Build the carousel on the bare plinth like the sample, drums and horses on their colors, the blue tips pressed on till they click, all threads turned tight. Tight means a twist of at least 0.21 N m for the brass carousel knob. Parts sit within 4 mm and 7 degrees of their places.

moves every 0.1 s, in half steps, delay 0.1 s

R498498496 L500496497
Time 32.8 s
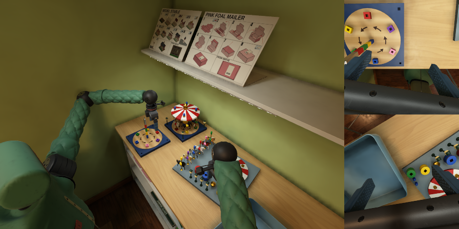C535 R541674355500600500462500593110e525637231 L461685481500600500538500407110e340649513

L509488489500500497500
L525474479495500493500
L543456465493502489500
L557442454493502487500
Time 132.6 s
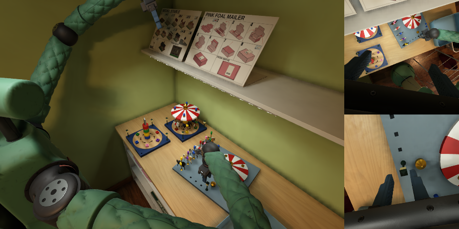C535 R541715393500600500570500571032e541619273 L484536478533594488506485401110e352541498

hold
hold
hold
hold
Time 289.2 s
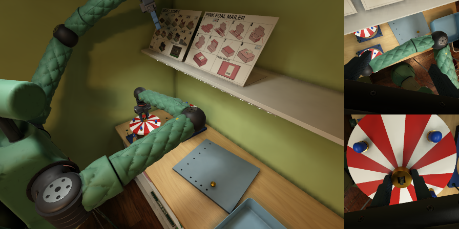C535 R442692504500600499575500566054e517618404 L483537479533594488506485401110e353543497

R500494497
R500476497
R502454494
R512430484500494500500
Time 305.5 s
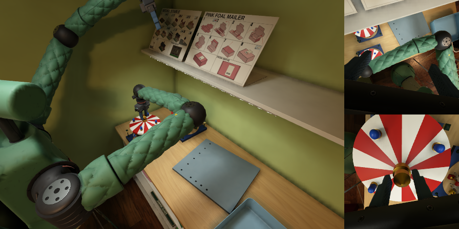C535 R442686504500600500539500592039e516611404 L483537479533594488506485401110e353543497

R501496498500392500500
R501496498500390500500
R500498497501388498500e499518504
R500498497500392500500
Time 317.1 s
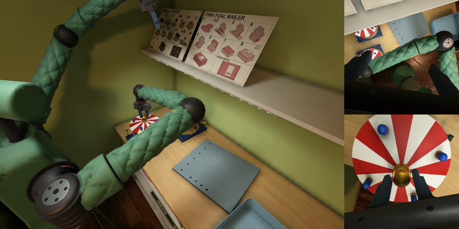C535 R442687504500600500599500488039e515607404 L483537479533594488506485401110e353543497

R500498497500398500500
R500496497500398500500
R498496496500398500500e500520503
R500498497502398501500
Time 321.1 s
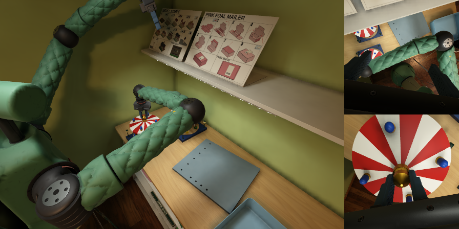C535 R442687504500600500596500474028e515606404 L483537479533594488506485401110e353543497

R498498496500602500500e493490505
R498498496502604501500
R498498496500602500500
R498498496500602500500
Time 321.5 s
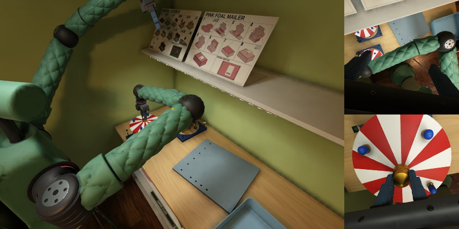C535 R442687504500600500550500414028e514602404 L483537479533594488506485401110e353543497

R498498496500602500500
R498498496502602501500
R498498496502596501500e492490507
R498498496500560500500
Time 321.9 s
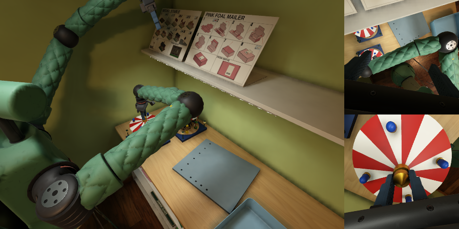C535 R442687504500600500477500403028e512598404 L483537479533594488506485401110e353543497

R498498496500522500500
hold
hold
R500496497500500500500
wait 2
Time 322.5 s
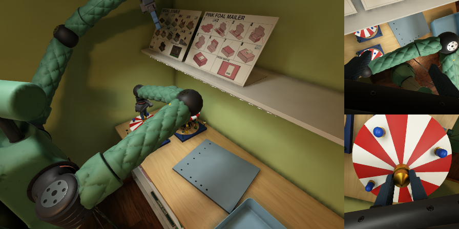C535 R442687504500600500459500409028e512596405 L483537479533594488506485401110e353543497

hold
R500498497500456500511
R498498496500412500500
R498498496500398500500
R498498496500394500500
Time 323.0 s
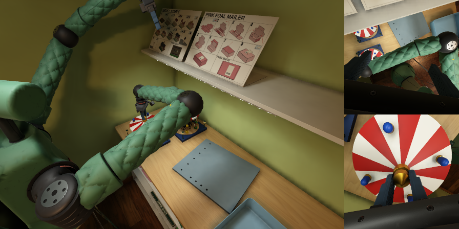C535 R442687504500600500500500400037e513600404 L483537479533594488506485401110e353543497

R500496497500398500500 L499498494
R500496497500398500500e503530505
R501496498500398500500
R501496498500400500500
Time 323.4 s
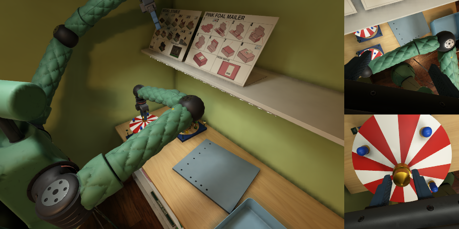C535 R442687504500600500563500422039e514603404 L483537479533594488506485401110e353543497

R501498496500400500500
R501498496500398500500e502526504
R500498497500398500500
R500496497502396501500
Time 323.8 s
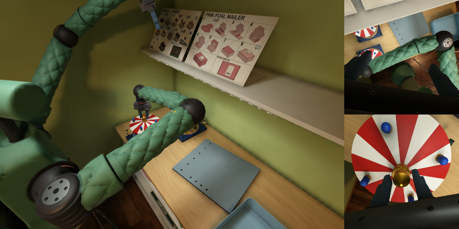C535 R442687504500600500599500487039e515607404 L483537479533594488506485401110e353543497

R498496496502398501500
R498498496501396498500e499520504
R500498497501398498500
R500496497500398500500
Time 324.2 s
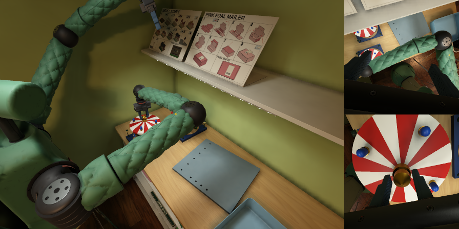C535 R442687504500600500580500560039e516610404 L483537479533594488506485401110e353543497

R500496497500396500500
R500496497500396500500e499518504
R501498496500398500500
R500498497500396500500
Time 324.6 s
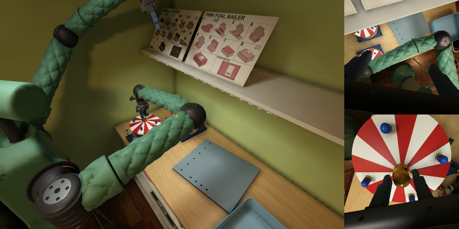C535 R442687504500600500516500599039e516612404 L483537479533594488506485401110e353543497

R500498497500398500500
R500496497500400500500
R500496497501396498500e499516504
R501498496501396498500
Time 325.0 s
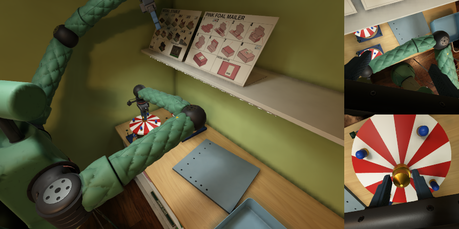C535 R442687504500600500442500582039e517615404 L483537479533594488506485401110e353543497

R501498496500398500500
R500498497500396500500
R501496498500396500500
R500496497500404500482e496510505
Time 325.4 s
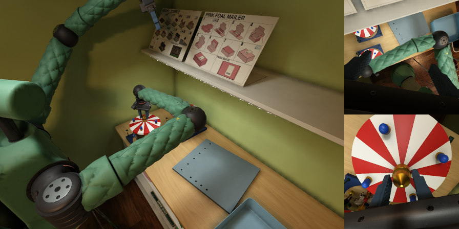C535 R442687504500600500400500508039e517618404 L483537479533594488506485401110e353543497

R500496497500440500500
hold
hold
R500496497500500500500
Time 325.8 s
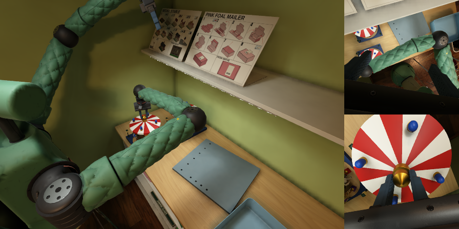C535 R442687504500600500404500472029e517617404 L483537479533594488506485401110e353543497

hold
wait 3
R500496497500546500500
R500496497500592500500
R500496497500610500500
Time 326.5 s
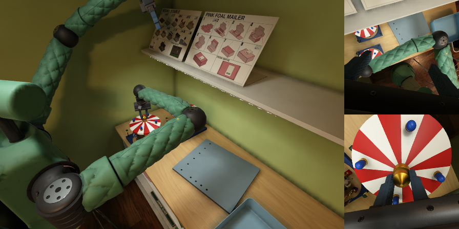C535 R442687504500600500400500495029e517617404 L483537479533594488506485401110e353543497

R500496497500610500500
R500496497500610500500e496500505
R500496497500608500500
R500496497500610500500
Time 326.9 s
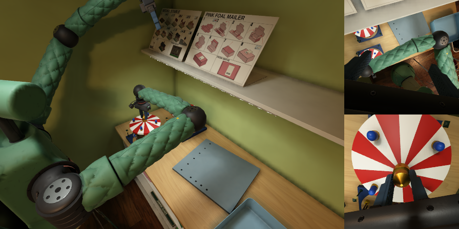C535 R442687504500600500422500562029e517616404 L483537479533594488506485401110e353543497

R500496497500612500500e496498505
R500496497500610500500
R500496497500610500500
R500496497500612500500e493494505
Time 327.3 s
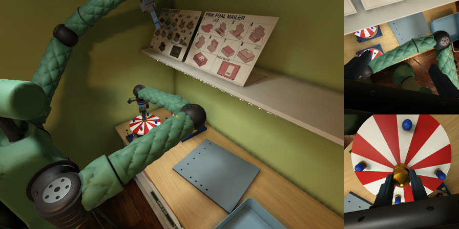C535 R442687504500600500492500600029e516613404 L483537479533594488506485401110e352542498

R500496497500610500500
R500496497500610500500
R500496497500610500500
R500496497500612500500
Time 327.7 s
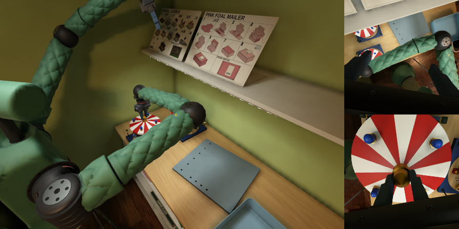C535 R442687504500600500568500573029e516611404 L483537479533594488506485401110e353543497

R500496497502610501500e495496506
R500496497502610501500
R500496497500610500500
R500496497500608500500e492494507
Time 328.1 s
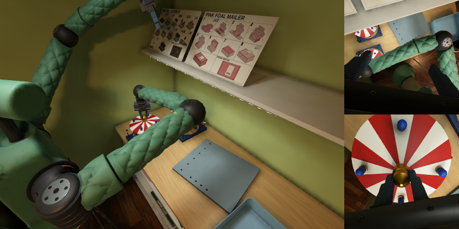C535 R442687504500600500599500488029e515607404 L483537479533594488506485401110e353543497

R500496497500608500500
R500496497500610500500
R500496497500610500500e492490507
R500496497502612501500
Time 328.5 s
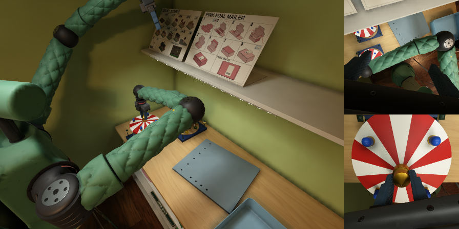C535 R442687504500600500567500426029e514604404 L483537479533594488506485401110e353543497

R500496497502608501500
R500496497500610500500e492492507
R500496497500604500500
R500496497500566500500
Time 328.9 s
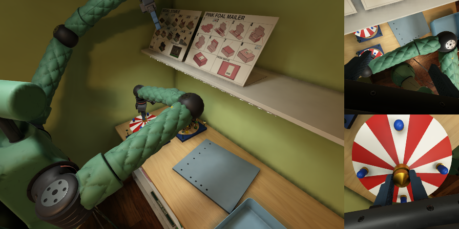C535 R442687504500600500491500400030e513599405 L483537479533594488506485401110e353543497

R501496496502526501500
hold
R501496496500500500490
hold
